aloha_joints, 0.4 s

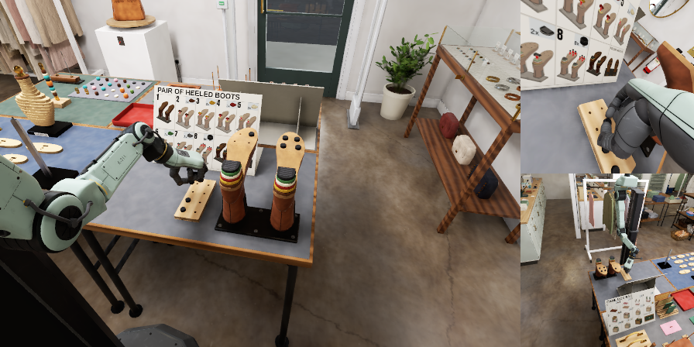R joints -105 11 76 -33 -69 65, 27 545 59, 0 0 -100, 67 74 0, 4, tips 22 38 129, 24 69 131, 8 54 76, -13 52 68. Torso joints 800. Base. Camera 500 -42 714, -27 71 -65, 93 36 1
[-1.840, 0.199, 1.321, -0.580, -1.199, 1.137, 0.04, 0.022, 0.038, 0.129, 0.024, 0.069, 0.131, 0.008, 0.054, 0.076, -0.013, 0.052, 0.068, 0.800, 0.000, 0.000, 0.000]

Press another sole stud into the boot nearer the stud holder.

[-1.812, 0.219, 1.464, -0.544, -1.324, 1.019, 0.00, 0.022, 0.046, 0.125, 0.025, 0.061, 0.127, 0.008, 0.053, 0.077, -0.013, 0.052, 0.068, 0.800, 0.000, 0.000, 0.000]
